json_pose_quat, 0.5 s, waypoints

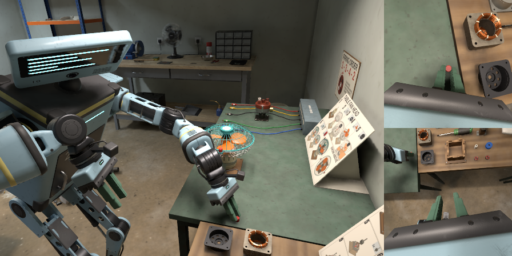R 440 -269 1040, 42 8 -90, 17 -98 -1, 27. L 700 -23 819, 47 -18 -86, -36 -93 0, 13. Base. Camera 783 -693 1467, -29 86 -43, 95 30 -4
{"right": {"position": [0.440, -0.269, 1.040], "rotation": [0.023, -0.972, -0.084, -0.217], "gripper": 0.027}, "left": {"position": [0.700, -0.023, 0.819], "rotation": [0.046, 0.949, -0.177, 0.256], "gripper": 0.013}, "base": [0.000, 0.000, 0.000]}

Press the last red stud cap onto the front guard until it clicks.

{"left": {"position": [0.697, -0.015, 0.969], "rotation": [0.071, 0.928, -0.271, 0.247], "gripper": 0.000}}
